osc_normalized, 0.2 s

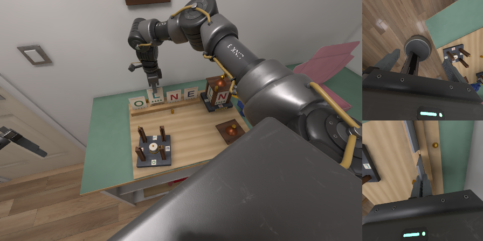R 658 -272 146, 0 0 -100, 93 -37 0, 4. L 375 185 361, -1 0 -100, 46 -89 0, 110. Base. Head -36 53. Camera 110 -44 659, 48 -35 -80, -59 -81 0

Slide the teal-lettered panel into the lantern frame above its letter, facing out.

[-0.071, 0.053, 0.181, -0.002, -0.001, 0.296, 1.00, 0.000, 0.000, 0.000, 0.000, 0.000, 0.000, -1.00, 0.000, 0.000, 0.000, 0.000, 0.000]
